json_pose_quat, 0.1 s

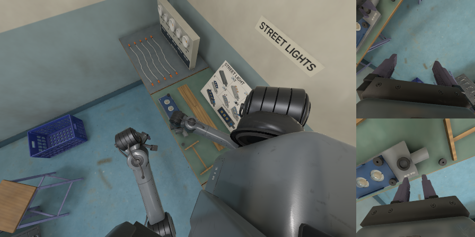R 284 -256 894, 0 0 -100, -66 75 0, 33. L 388 -53 1056, 0 0 -100, 0 100 0, 94. Base. Camera 183 -50 1725, 15 -32 -94, -91 -42 0
{"right": {"position": [0.284, -0.256, 0.894], "rotation": [0.002, 0.351, -0.936, 0.001], "gripper": 0.033}, "left": {"position": [0.388, -0.053, 1.056], "rotation": [0.000, 0.000, -1.000, 0.000], "gripper": 0.094}, "base": [0.000, 0.000, 0.000]}

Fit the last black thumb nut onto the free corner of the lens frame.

{"right": {"position": [0.274, -0.247, 0.893], "rotation": [0.001, 0.527, -0.850, 0.001]}}
